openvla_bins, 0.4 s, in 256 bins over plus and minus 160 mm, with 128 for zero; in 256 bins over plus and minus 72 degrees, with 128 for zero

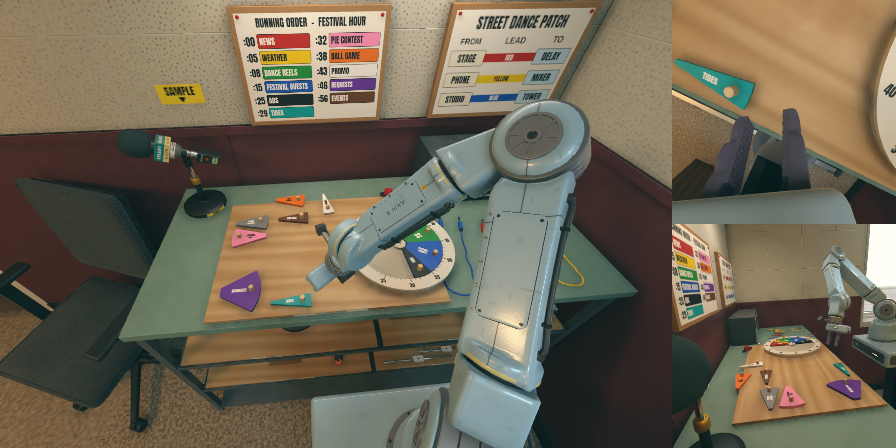R -17 126 717, -27 45 85, 73 -48 48, 28. Camera 701, 0 -71 -71

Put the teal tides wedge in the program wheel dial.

84 150 135 128 116 115 101
